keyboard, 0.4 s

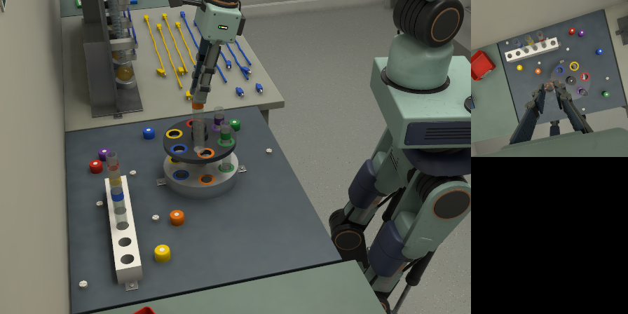R -75 571 1001, -25 96 -7, -25 0 97, 23. Camera 853, 0 59 80, 100 1 0

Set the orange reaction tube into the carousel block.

> d8 f5 w14 x23
